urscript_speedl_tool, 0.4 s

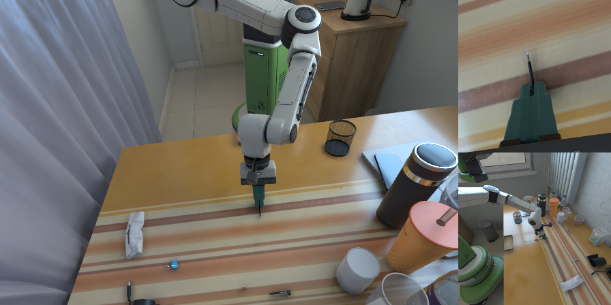R 26 600 395, 0 94 -35, -100 0 2, 2. Camera 620, -7 70 71, 99 10 0

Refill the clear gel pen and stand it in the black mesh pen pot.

speedl(in_tool([-0.061, -0.001, -0.022, 0.00, 0.01, 0.00]), a=5)
rq_move(194)
